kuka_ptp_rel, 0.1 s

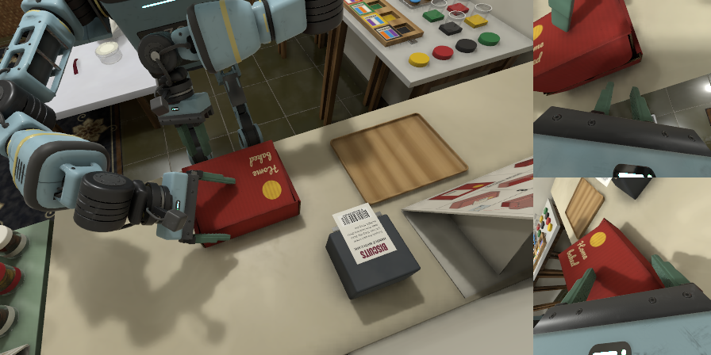R joints 112 25 -80 63 120 -63 -26, 649 -47 87, 1 75 -66, 81 -40 -44, 99. L joints 127 3 -96 103 68 -88 66, 481 -66 86, 44 0 -90, -51 -82 -25, 30. Torso joints 329. Base. Camera 913 -13 568, -53 11 -84, 33 94 -8

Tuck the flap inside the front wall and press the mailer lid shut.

R: PTP_REL {A1 -0.37, A2 0.06, A3 0.20, A4 -0.09, A5 -0.17, A6 0.06, A7 -1.43}
R: GRIP(98.2)
L: PTP_REL {A1 0.04, A2 -0.02, A3 -0.01, A4 0.12, A5 -0.07, A6 -0.06, A7 0.14}
